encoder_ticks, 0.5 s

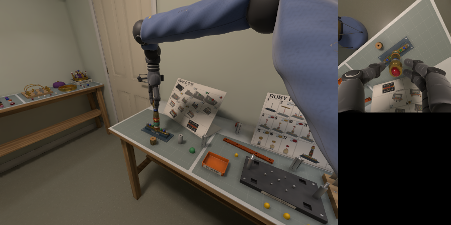R joints 126 3 -115 76 -78 41 142, 823 101 1061, -1 0 -100, 96 29 -1, 46, tips 0 -35 177, 15 33 178, -15 34 178. Torso joints 520. Base. Head 2 28. Camera 148 1 1363, 88 3 -47, 3 -100 0
3485,2083,737,2913,1159,2512,3663,46,0,-35,177,15,33,178,-15,34,178,520,0,0,2048,2070,2366

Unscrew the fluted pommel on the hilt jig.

3485,2083,737,2914,1159,2511,3663,31,0,-26,177,15,26,178,-15,26,178,520,0,0,2048,2070,2366
